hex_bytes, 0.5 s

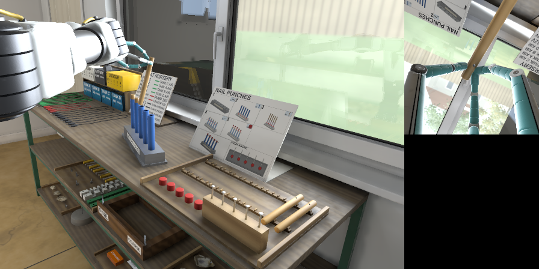R -209 137 1212, 76 33 56, -57 -6 82, 11, tips 0 -15 197, 3 10 196, -4 10 196. Base. Camera 509, 1 34 94, 100 -4 0

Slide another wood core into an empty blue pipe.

83E7F98337FF7C57F8CFA800800800800800800800800800800800800
